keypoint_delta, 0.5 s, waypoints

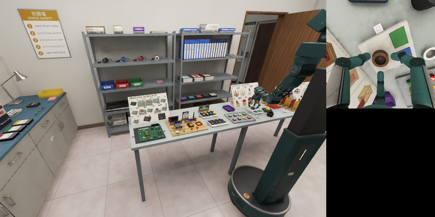R 1070 749 1455, 0 100 0, -66 0 -75, 57, tips 0 -37 153, 32 18 153, -32 19 153. Base. Camera 810, -1 46 89, 100 2 0

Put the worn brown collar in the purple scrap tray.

R502515500496500497502499503t500502500i499500500m501499500 B500500500
